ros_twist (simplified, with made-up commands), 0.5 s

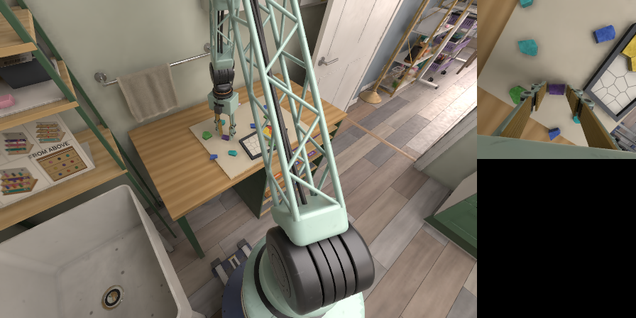R 705 -251 47, -1 0 -100, -90 -43 0, 57. Base. Camera 41 164 784, 50 -38 -77, -60 -80 0

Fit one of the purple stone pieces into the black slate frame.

twist: {linear: {x: 0.000, y: 0.000, z: -0.005}, angular: {x: 0.00, y: 0.00, z: 0.00}}
gripper: {position: 0.031}
cmd_vel: {linear: {x: 0.000, y: 0.000}, angular: {z: 0.000}}
